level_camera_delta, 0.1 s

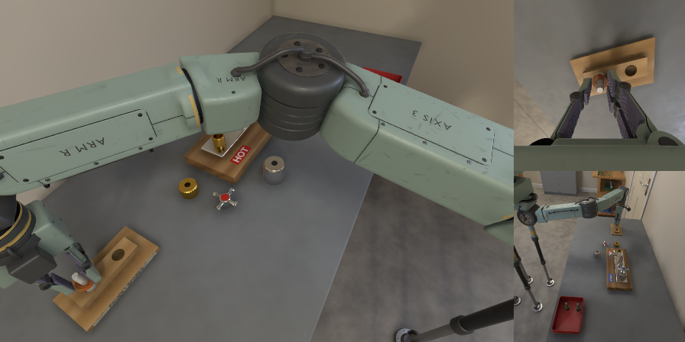R -297 418 142, 0 100 0, 71 0 70, 25. Base. Camera 1243, -3 77 64, 100 3 0

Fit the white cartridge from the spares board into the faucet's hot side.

R500500500500500500475 B500500500
